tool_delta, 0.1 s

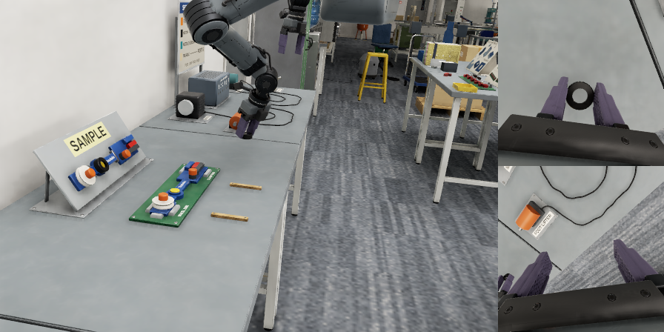R 179 202 1984, -9 100 0, 71 6 70, 94. L 14 435 1565, -27 92 29, 72 -1 69, 40. Base. Camera 508, 2 33 94, 100 -6 0

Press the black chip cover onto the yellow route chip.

R500500500 L489458480506496483490 B500500500
